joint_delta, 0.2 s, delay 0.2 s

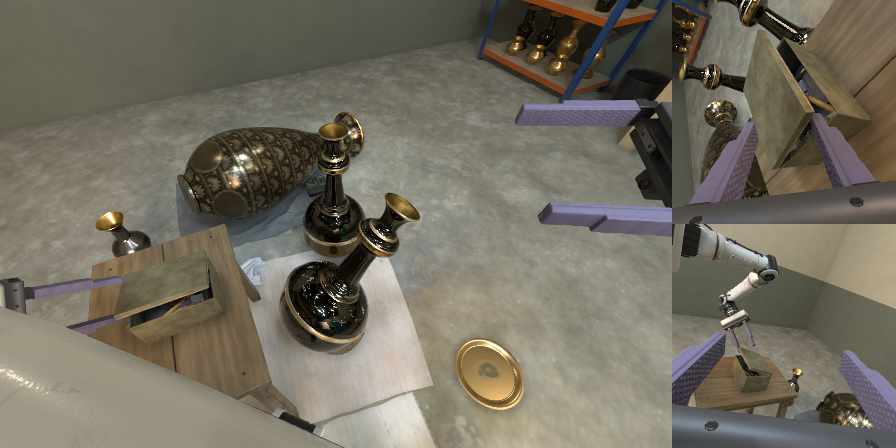R joints 46 33 -21 83 -52 89 -73, 465 -92 906, -21 97 -7, 96 22 18, 128. L joints 90 52 136 101 -81 -99 -61, 238 502 589, 74 -35 -58, -67 -26 -70, 60. Torso joints 144. Head 20 50. Camera 142 26 1108, 60 22 -76, 34 -94 0

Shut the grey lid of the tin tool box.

R502502497500503498500500 L595548420491426513503499 T499
